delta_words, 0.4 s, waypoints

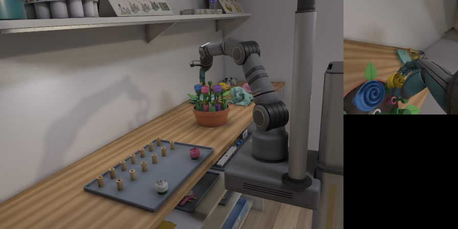R 146 316 1528, -2 100 1, 0 -1 100, 36, tips 13 14 104, 20 63 105, 5 63 105. Base. Camera 524, -2 30 95, 100 8 0

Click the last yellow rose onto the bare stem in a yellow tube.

R up 7 tipaway 0 close 15t502532489i498484496m500485495 B500500500
